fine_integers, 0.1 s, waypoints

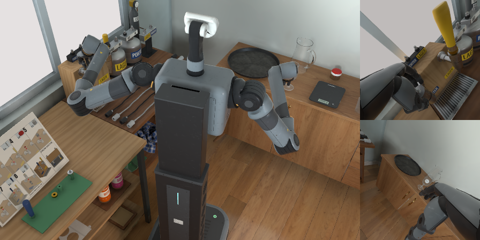R 511 -324 212, 0 0 -100, 100 0 0, 96, tips 17 -13 122, 29 106 123, 6 107 125, -18 107 121. L 305 654 274, 0 -1 -100, -49 -87 1, 38, tips 17 -19 123, 26 -74 125, 6 -75 124, -13 -40 66. Base. Camera -1064 -322 1395, 69 24 -68, 32 -95 -1
51105,-32424,21170,22207,22218,-1,9600,1683,-1270,12193,2906,10596,12349,560,10700,12461,-1797,10679,12108,30500,65391,27366,30292,-7897,97,3833,1707,-1939,12347,2598,-7388,12479,560,-7454,12429,-1313,-4039,6631,0,0,0

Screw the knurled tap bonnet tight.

51219,-32359,21169,22210,22220,-4,9600,1682,-1267,12195,2905,10593,12350,560,10697,12462,-1797,10676,12109,30581,65484,27379,31395,-345,66,3835,1716,-1881,12332,2606,-7367,12476,560,-7498,12414,-1321,-4038,6641,7,1,-7
